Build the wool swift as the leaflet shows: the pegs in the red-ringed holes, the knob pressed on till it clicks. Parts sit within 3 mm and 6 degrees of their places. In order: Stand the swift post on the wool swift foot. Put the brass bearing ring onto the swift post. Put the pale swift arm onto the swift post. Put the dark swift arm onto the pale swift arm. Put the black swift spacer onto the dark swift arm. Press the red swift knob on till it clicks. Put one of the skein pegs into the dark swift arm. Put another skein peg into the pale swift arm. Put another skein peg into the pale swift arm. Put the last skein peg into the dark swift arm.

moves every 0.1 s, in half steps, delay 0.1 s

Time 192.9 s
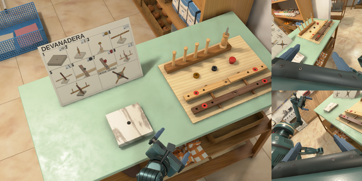C556 R643756394414545475489531594110e727781363 L521761373542548577570537439110e505799290

hold
R500496500 L500496500
R500484500e500484500 L500484500e500482500
R500468500e500466500 L500466500e500466500
R500454500e500454500 L500452500e498454501
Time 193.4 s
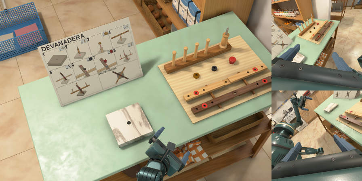C556 R643754394414545475489531594110e727779364 L521759373542548577570537439110e505797290

R500448500e499452502 L500450500e497452503
R500452500e499454502 L500452500e499454502
R500456500e500458500 L500456500e500456500
R500458500e500458500 L500458500e500458500
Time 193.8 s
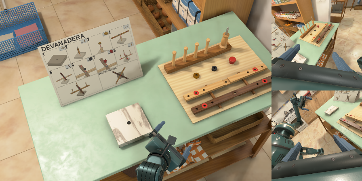C556 R643743394414545475489531594110e727769364 L521748373542548577570537439110e504787291

R500458500e500460500 L500460500e500460500
R500462500e500462500 L500462500e502462499
R500472500e503466497 L500470500e505468496
R499486498e503480497 L500486500e505484496
